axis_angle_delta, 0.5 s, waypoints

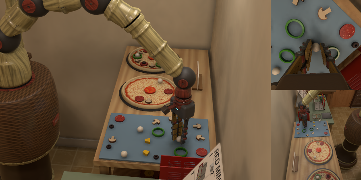R 739 -8 42, 1 0 -100, 72 -70 1, 25. Base. Camera 827 -1168 1042, -19 81 -56, 97 22 0

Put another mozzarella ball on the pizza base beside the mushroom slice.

position: -3.6 7.1 4.4; rotation: 0.01 -0.04 -1.00 1.3; gripper: 2.4
